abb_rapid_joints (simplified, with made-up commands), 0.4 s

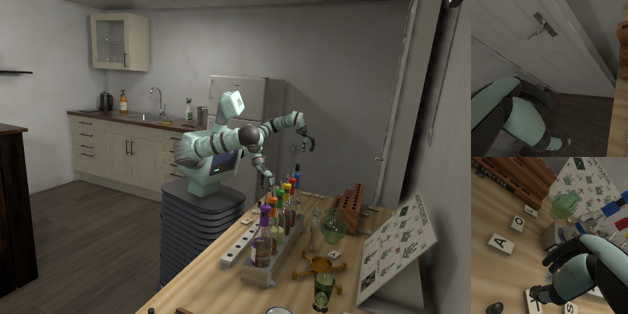R joints 128 14 -87 119 -140 117 -77, 324 88 935, 2 -1 -100, 98 -20 2, 32, tips 13 17 105, 18 62 106, 3 61 105. L joints -50 94 89 128 135 -144 150, 327 479 1072, 0 0 -100, -37 -93 0, 44, tips 13 -11 105, 18 -68 105, 3 -68 106. Torso joints 178. Base. Camera 1090 -1103 1448, -61 75 -25, 76 64 6
T_ROB_R: MoveAbsJ [127.9,13.9,-86.5,118.8,-139.7,117.5,-76.7], v10, fine, tool0;
T_ROB_R: g_MoveTo 31.8;
T_ROB_R: Set_thumb [12.7,17.2,104.8];
T_ROB_R: Set_index [18.1,61.8,105.7];
T_ROB_R: Set_middle [3.1,61.4,105.3];
T_ROB_L: MoveAbsJ [-49.9,94.3,88.5,128.1,135.4,-144.1,149.7], v10, fine, tool0;
T_ROB_L: g_MoveTo 44.4;
T_ROB_L: Set_thumb [12.7,-10.9,104.6];
T_ROB_L: Set_index [17.6,-68.1,105.4];
T_ROB_L: Set_middle [3.4,-67.7,105.8];
Set_torso [178.0];
Set_base [0.0,0.0,0.0];

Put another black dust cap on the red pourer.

T_ROB_R: MoveAbsJ [123.9,5.0,-88.4,116.9,-144.0,122.0,-69.5], v150, fine, tool0;
T_ROB_R: g_MoveTo 32.1;
T_ROB_R: Set_thumb [13.0,17.5,104.8];
T_ROB_R: Set_middle [3.1,61.5,105.3];
T_ROB_L: MoveAbsJ [-49.9,94.5,87.9,128.3,134.9,-143.6,149.6], v10, fine, tool0;
T_ROB_L: g_MoveTo 44.8;
T_ROB_L: Set_thumb [12.5,-10.7,104.6];
T_ROB_L: Set_index [17.6,-67.9,105.3];
T_ROB_L: Set_middle [3.4,-67.8,105.8];
Set_torso [179.6];
Set_base [-0.1,0.2,0.0];
